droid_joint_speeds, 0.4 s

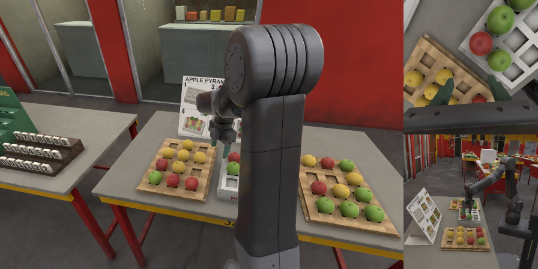R joints -48 29 86 2 60 70, 431 321 123, 3 7 -100, -38 -92 -8, 67. Torso joints 439. Base. Camera -97 50 626, 67 45 -59, 56 -83 0

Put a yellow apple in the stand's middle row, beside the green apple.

[-0.19, 0.30, -0.19, 0.07, -0.33, 0.15, 0.39, 0.000, 0.000, 0.000, 0.000]
